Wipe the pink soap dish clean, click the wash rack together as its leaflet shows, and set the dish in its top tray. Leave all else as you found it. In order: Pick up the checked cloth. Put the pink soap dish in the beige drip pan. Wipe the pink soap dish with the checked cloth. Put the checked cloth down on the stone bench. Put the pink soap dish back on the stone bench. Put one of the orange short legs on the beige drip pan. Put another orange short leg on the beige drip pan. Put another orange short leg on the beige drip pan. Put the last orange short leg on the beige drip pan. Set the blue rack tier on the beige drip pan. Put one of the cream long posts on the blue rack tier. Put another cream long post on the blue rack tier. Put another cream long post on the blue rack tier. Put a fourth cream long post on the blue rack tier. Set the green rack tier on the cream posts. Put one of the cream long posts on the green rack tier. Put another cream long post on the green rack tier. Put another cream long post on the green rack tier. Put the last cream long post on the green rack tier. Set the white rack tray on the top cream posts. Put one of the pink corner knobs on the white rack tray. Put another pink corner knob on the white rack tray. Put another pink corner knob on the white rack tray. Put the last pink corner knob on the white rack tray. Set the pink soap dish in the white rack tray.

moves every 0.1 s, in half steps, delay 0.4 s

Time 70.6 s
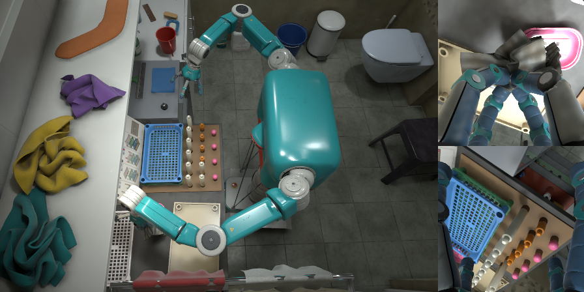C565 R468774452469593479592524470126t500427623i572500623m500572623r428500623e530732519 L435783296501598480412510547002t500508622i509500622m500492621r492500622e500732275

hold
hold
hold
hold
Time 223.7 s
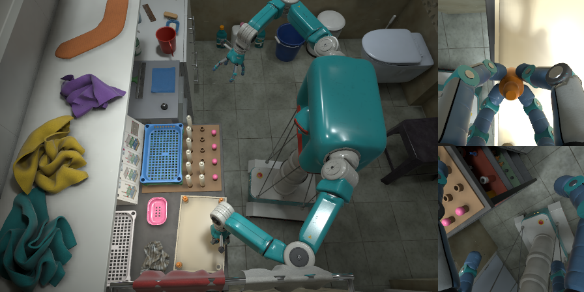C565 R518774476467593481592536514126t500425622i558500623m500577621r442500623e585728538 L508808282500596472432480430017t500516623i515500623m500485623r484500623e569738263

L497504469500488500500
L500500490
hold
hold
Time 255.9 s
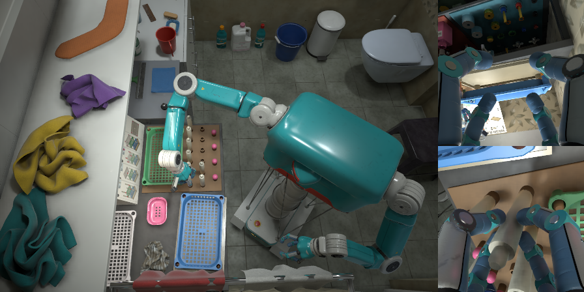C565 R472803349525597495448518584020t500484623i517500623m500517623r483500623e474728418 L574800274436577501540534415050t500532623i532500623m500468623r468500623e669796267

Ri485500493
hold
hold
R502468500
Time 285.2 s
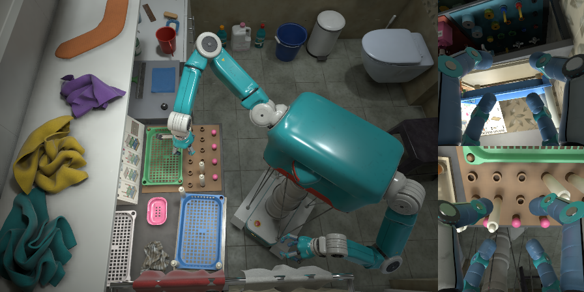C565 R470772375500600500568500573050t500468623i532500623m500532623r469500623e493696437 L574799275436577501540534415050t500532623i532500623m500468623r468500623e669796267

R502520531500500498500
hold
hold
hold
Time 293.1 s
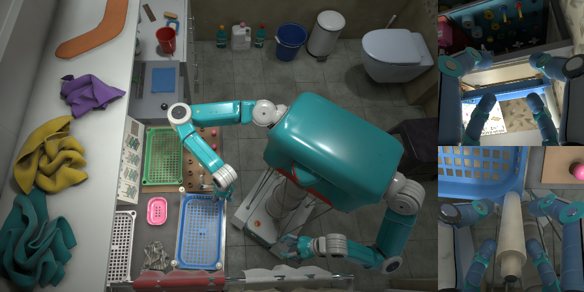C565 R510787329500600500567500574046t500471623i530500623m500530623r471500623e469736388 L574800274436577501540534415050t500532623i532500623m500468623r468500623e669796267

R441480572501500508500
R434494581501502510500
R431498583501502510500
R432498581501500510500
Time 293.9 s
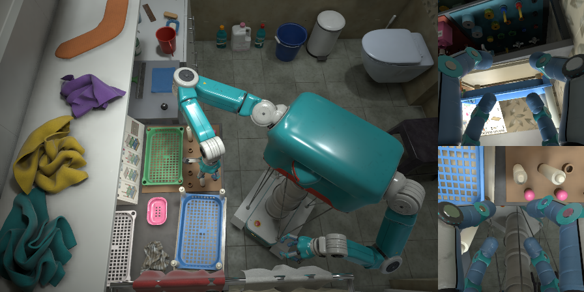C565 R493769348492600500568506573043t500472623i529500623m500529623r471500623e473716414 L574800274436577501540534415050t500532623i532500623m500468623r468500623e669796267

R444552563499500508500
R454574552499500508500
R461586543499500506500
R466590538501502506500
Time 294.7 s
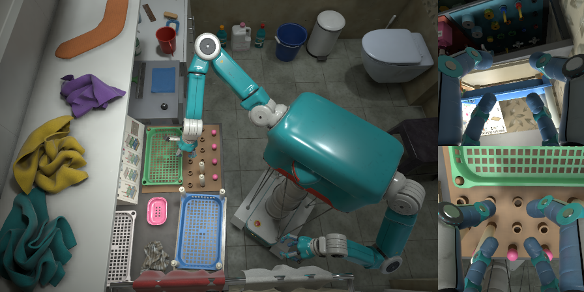C565 R468788377479598499566515573043t500472623i529500623m500529623r471500623e494695437 L574800274436577501540534415050t500532623i532500623m500468623r468500623e669796267

R483544518
R493518509
R500502502500500502500
hold
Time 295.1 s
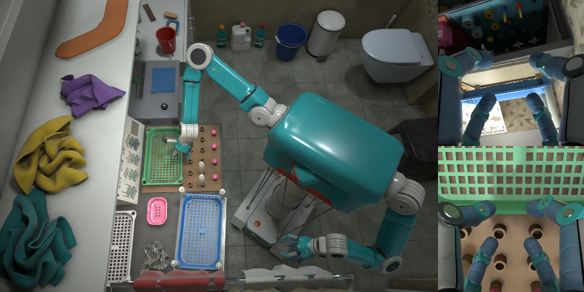C565 R462807385476597499566517573043t500472623i529500623m500529623r471500623e488703435 L574799275436577501540534415050t500532623i532500623m500468623r468500623e669796267

hold
R504510503t500505500i495500500m500495500r506500500
R508522503500502500500
R506534503t500505500i495500500r506500500
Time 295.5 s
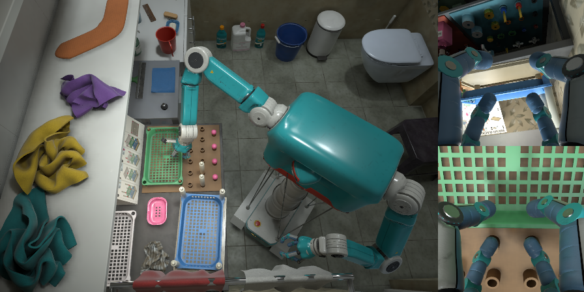C565 R460812387474597499565518573043t500472623i529500623m500529623r471500623e486706434 L574800274436577501540534415050t500532623i532500623m500468623r468500623e669796267

R502540500t500505500i495500500m500495500r506500500
R500532500t500505500i495500500m500495500r506500500
R500516500t500505500i495500500m500495500r506500500
Rt500505500i494500500m500495500r506500500
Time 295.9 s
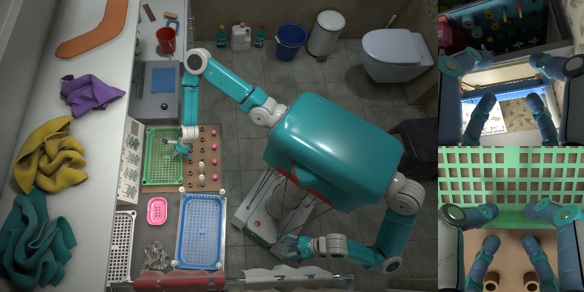C565 R461814387474597499566518573037t500475623i526500623m500526623r475500624e485708434 L574800274436577501540534415050t500532623i532500623m500468623r468500623e669796267

R500498500t500505500i494500500m500495500r506500500
R498498502t500505500i494500500m500495500r506500500
Rt500505500i494500500m500495500r507500499
Rt500505500i494500500m500495500r507500499
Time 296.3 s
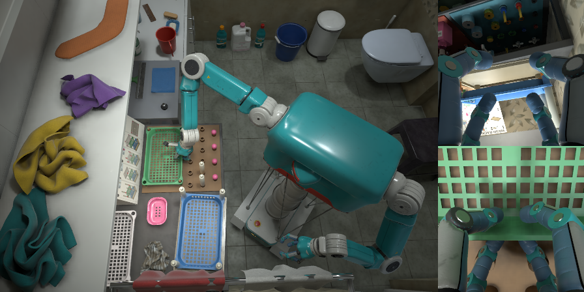C565 R461821387474597499566518573025t500482623i520500623m500520623r482500624e483714433 L574800274436577501540534415050t500532623i532500623m500468623r468500623e669796267

R500496500t500505500i494500500m500495500r501500499
Rt500500499m500494500
Ri499500499m500496500
Rt500514492i480500487m500481488r523500487
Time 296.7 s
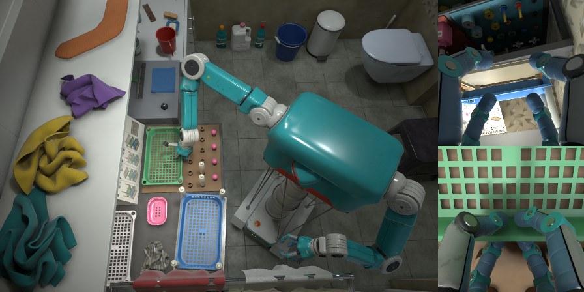C565 R461821387474597499566518573013t500488623i513500624m500514623r488500624e483714433 L574800274436577501540534415050t500532623i532500623m500468623r468500623e669796267

Rt500526482i465500470m500467471r537500470
Rt500532473i458500454m500460455r543500455
Rm500462457r541500456
Rm500462458r540500457
hold
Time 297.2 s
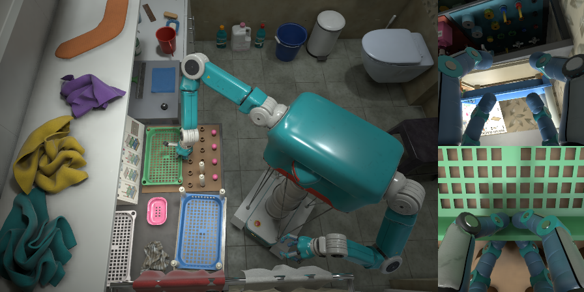C565 R461821387474597499566518573007t500490622i510500624m500510624r489500623e483714433 L574800274436577501540534415050t500532623i532500623m500468623r468500623e669796267

hold
R502488500499500506500
R502478500499500510500
R500460502
R500444502
R502432502
R502430502
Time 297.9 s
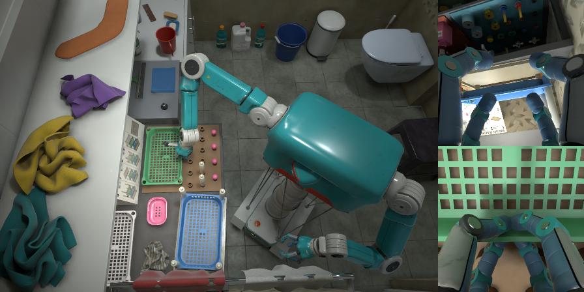C565 R461821387474596499566518573003t500492622i508500623m500509622r491500622e483714433 L574800274436577501540534415050t500532623i532500623m500468623r468500623e669796267

R502444502
R500464500e515482508
R500482500
hold
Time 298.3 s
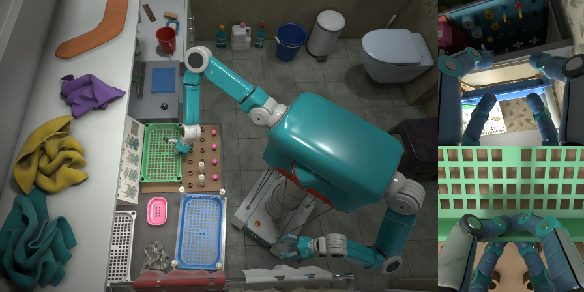C565 R461812387470596499565521573003t500492622i508500623m500509622r491500622e487705435 L574800274436577501540534415050t500532623i532500623m500468623r468500623e669796267

hold
hold
R500496500500500502500
R500486500e498488498 L500488500e496500516
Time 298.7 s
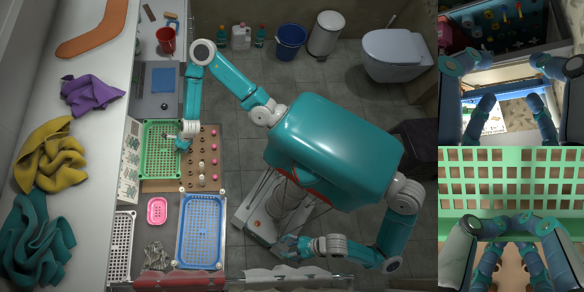C565 R461802387470595499565521573003t500492622i508500623m500509622r491500622e491699436 L574799275436577501540534415050t500532623i532500623m500468623r468500623e669795267

R500472502t500529475m500462457r540499458e499470496 L500472500e489494531
R500456502e501456496 L502456502e487482533
R502448500e503448496 L502448502e486474526
R502444500e503446496 L500446500e485470522
R500450500e501452496 L500452500e489468521
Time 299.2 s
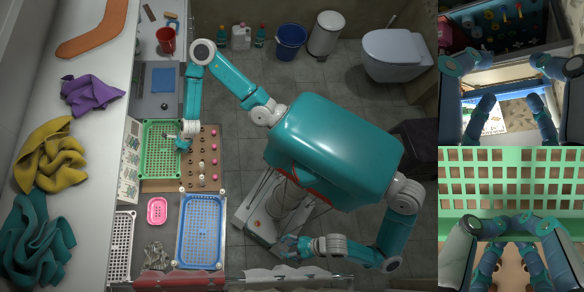C565 R461801387470595499565522573003t500492622i508500623m500509622r491500622e491698436 L574799274436577501540534415050t500532623i532500623m500468623r468500623e669796268

R500456500e499456496 L502458500e493470521
R502466502e494464497 L502466500e497472524
R500480502e492478497 L500480502e501480524
R500492500 Le500494514
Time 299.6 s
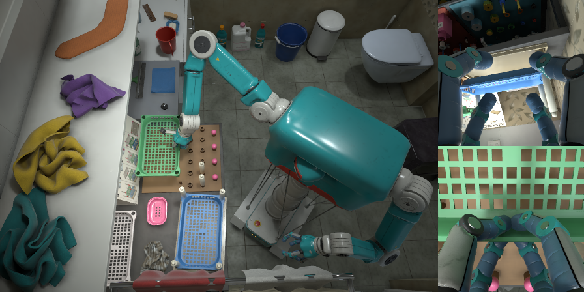C565 R461791387470595499565522573003t500492622i508500623m500509622r491500622e491687435 L574788274436577501540534415050t500532623i532500623m500468623r468500623e665790274

L500498500
hold
hold
R510476485
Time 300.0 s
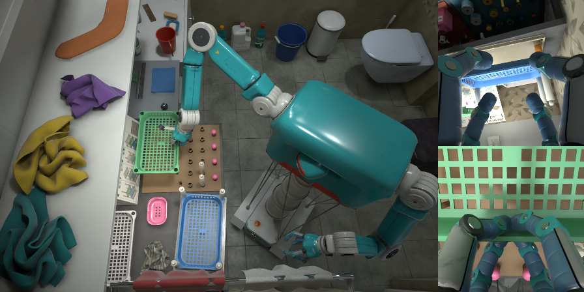C565 R461784387470595499565522573003t500492622i508500623m500509622r491500622e490679435 L574782275436577501540534415050t500532623i532500623m500468623r468500623e665784279

R519454466
R525436453
R530428444500502500500
R535428438
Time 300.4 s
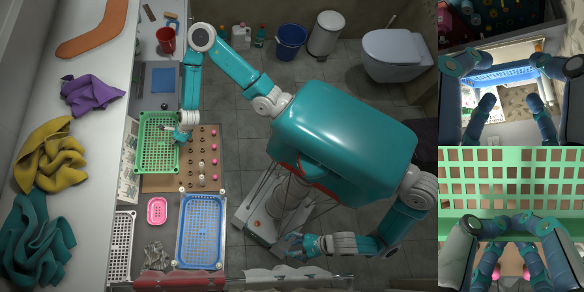C565 R461784387470595499565522573003t500492622i508500623m500509622r491500622e491679434 L574782274436577501540534415050t500532623i532500623m500468623r468500623e664785279

R538434433500502500500
R541452423
R544470417500502500500
R543484413500504500500
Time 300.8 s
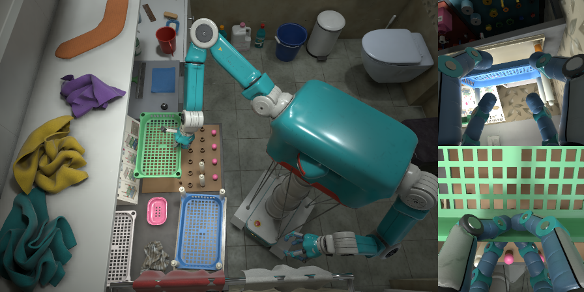C565 R465772377470595499566522572003t500492622i508500623m500509622r491500622e492677434 L574782274436577501540534415050t500532623i532500623m500468623r468500623e664785279

R543492411500504500500
R547496410e448602385
R549496412502502500500t500529476i460499455m500462456r540499459e466566374
R549496412500502500500e478528376 Le502500502
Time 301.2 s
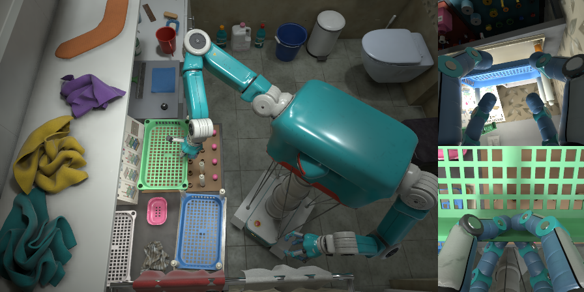C565 R475762360470595499566521572003t500492622i508500623m500509622r491500622e482692430 L574782275436577501540534415050t500532623i532500623m500468623r468500623e664785279

R547498412500502500500i460499455r540499459e487498383
R547496412500502500500i460499455r540499459e497482384
R549494410i460499455r540499459e507470384
R549500412500502500500i460499455r540499459e514466391
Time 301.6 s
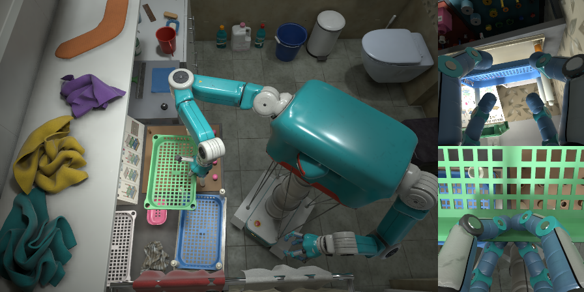C565 R484761341471596501568520570003t500492622i508500623m500509622r491500622e470714406 L574782274436577501540534415050t500532623i532500623m500468623r468500623e665784280

R549502412i460499455r540499459e521476396
R547506414498502500500i460499455r540499459e530496401
R547510416i460499455r540499459e536508408
R538510431500502498500i460499455r540499459
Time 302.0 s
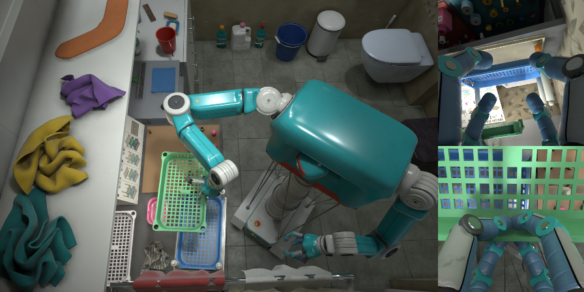C565 R494761321471596501569520569003t500492622i508500623m500509622r492500622e469711380 L574782274436577501540534415050t500532623i532500623m500468623r468500623e664785279

R530506450i460499455r540499459e526500449
R516502474i460499455r540498459e514492474
Ri460499454m500461455r540498459e505494491
Ri460499454r540498459
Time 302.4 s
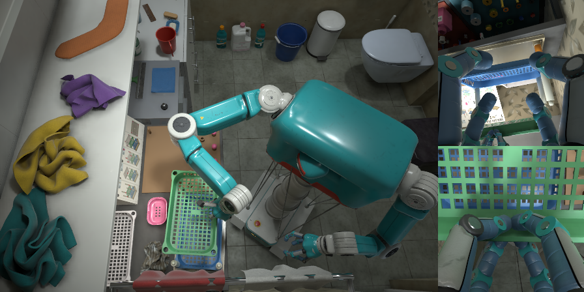C565 R504764301471596502571520568003t500492622i508500623m500509622r492500622e476709358 L574782274436577501540534415050t500532623i532500623m500468623r468500623e664784280

Ri460499454r540498459
R502500500498500502500i460499454r540498459
R503510496i460499454r540498459
R501520494497498504500i460498454r540498459
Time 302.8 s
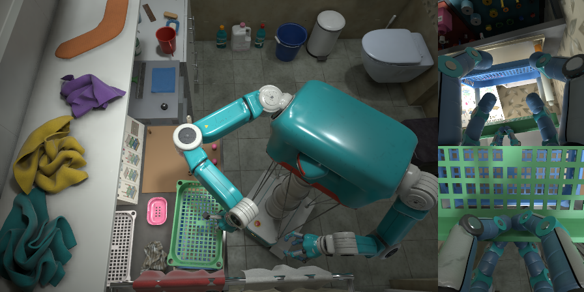C565 R508765294472596502571519568003t500492622i508500623m500509622r492500622e480709350 L574782274436577501540534415050t500532623i532500623m500468623r468500623e664785279

R501522496i460498454r540498459
R500518500i460498454r540498459
R500516502i460498454r540498459
R502518502i460498454r540498459
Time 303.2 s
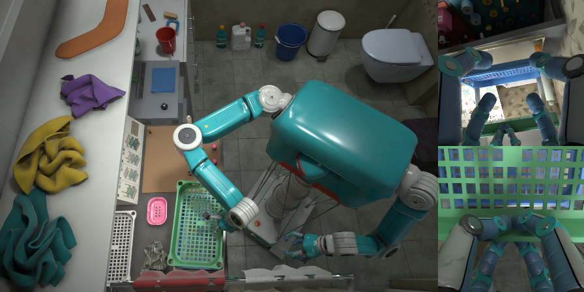C565 R508766294472596501571520567003t500492622i508500623m500509622r492500622e480710350 L574782274436577501540534415050t500532623i532500623m500468623r468500623e664785279

R502518500i460498454r540498459
R500516498i460498454r540498459
R500508498i459498454r540498459
R500506498i459498454r540498459
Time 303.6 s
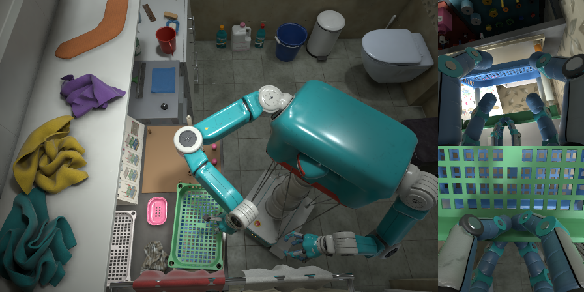C565 R508771293471596500570521568003t500492622i508500623m500509622r492500622e480712350 L574782274436577501540534415050t500532623i532500623m500468623r468500623e664785279

Ri459498454r540498459
Ri459498454r540498459
Ri459498454r540498459
Ri459498454r540498459
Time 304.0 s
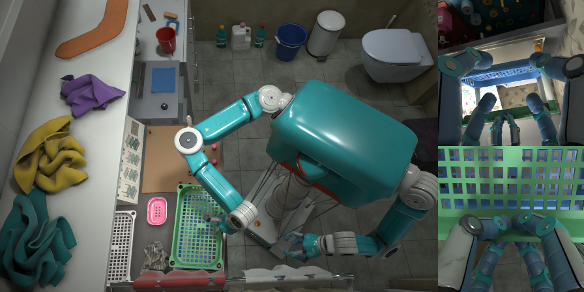C565 R508774294471596500570521568003t500492622i508500623m500509622r492500622e480714350 L574781275436577501540534415050t500532623i532500623m500468623r468500623e664785279

Ri459498454r540498459
Ri459498454r540498459
Rt500523484i465498468m500467469r533498472
R500502500t500508496i486499492m500486492r513499493
R500498500t500499500i501500500m500501500r499500500
R500496500t500498500i502500500m500502500r498500500
Rt500497499i503500499m500503499r497500499
Rt500497499i503500499m500503499r497500499
Rt500487500i514500500m500513500r487500500
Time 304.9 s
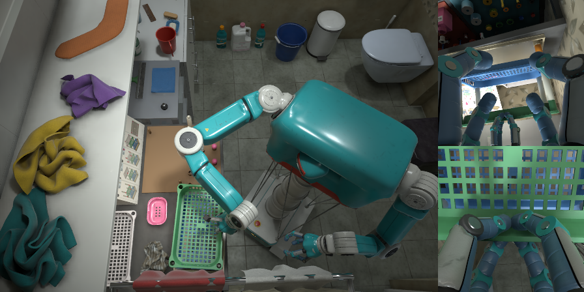C565 R508774294471596500570521568005t500491623i509500623m500509623r491500623e480714350 L574782275436577501540534415050t500532623i532500623m500468623r468500623e664785279

Rt500482500i519500500m500518500r482500500
Rt500488501i513500501m500513501r486500501
R502496500i506500501m500506501r494500501
hold
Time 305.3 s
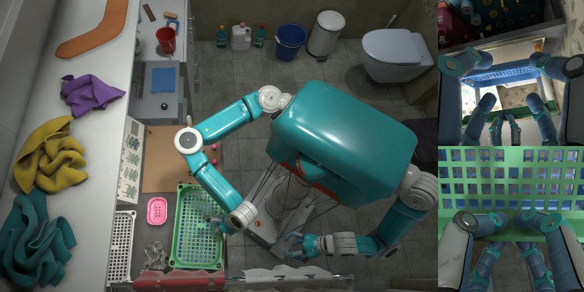C565 R508774293471596500570521568013t500487622i513500622m500513622r487500622e480714350 L574782274436577501540534415050t500532623i532500623m500468623r468500623e664785279

Rt500501500i499500500
hold
hold
R499468504t500495500i505500500m500505500r495500500
R496442512498500498500
